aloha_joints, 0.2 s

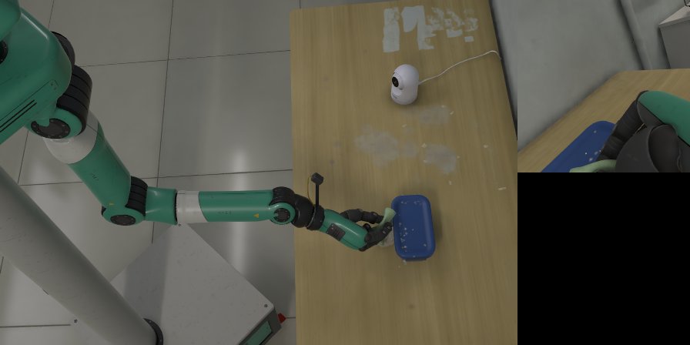R joints 45 -5 90 -27 -25 98, 504 -433 810, 79 -21 -57, -26 -97 0, 0, tips 23 50 152, 26 71 154, 9 56 78. Camera -73 -866 2396, 26 42 -87, 71 -70 -13
[0.784, -0.086, 1.573, -0.474, -0.445, 1.710, 0.00, 0.023, 0.050, 0.152, 0.026, 0.071, 0.154, 0.009, 0.056, 0.078]

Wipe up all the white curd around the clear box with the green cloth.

[0.798, -0.087, 1.573, -0.451, -0.438, 1.682, 0.00, 0.025, 0.072, 0.142, 0.029, 0.049, 0.144, 0.009, 0.056, 0.079]
